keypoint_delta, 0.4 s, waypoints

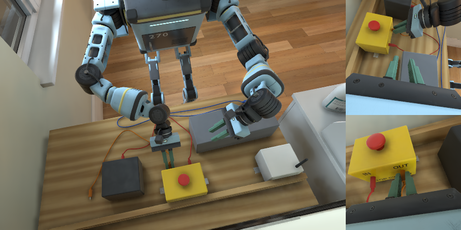R -63 816 256, 14 65 -75, -98 -1 -19, 11. L 105 701 331, -66 74 -12, -15 3 99, 25. Base. Camera 869, -5 86 51, 100 6 0

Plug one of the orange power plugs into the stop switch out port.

R500500500514500502487500497 L500500500 B500500500
